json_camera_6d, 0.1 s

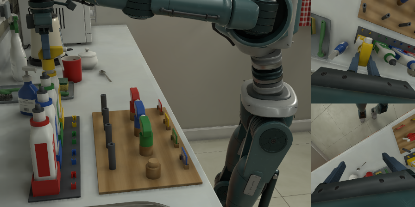R 6 -365 1535, 0 92 38, -14 38 -92, 110. L -319 -148 1217, 0 92 39, 26 38 -89, 23. Base. Camera 569, 0 -92 -38
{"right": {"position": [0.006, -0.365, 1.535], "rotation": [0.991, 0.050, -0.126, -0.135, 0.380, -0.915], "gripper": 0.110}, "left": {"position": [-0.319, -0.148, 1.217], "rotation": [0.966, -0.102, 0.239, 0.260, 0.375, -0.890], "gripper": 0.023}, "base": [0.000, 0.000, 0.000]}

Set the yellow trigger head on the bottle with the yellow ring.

{"right": {"position": [0.007, -0.365, 1.535], "rotation": [0.991, 0.050, -0.126, -0.135, 0.380, -0.915], "gripper": 0.110}, "left": {"position": [-0.318, -0.148, 1.218], "rotation": [0.997, 0.028, -0.072, -0.078, 0.380, -0.922], "gripper": 0.000}, "base": [0.000, 0.000, 0.000]}
